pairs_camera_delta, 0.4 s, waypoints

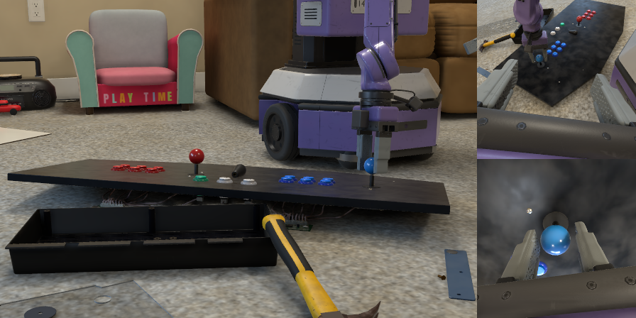R 275 15 1289, -4 100 9, 40 9 -91, 47. L 566 -274 1448, -88 39 -25, -22 12 97, 94. Camera 389, -1 -98 -22

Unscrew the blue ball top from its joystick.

R: position x=+0 y=+0 z=+0 rotation rx=-0.4 ry=+17.3 rz=+1.4 grip=-40
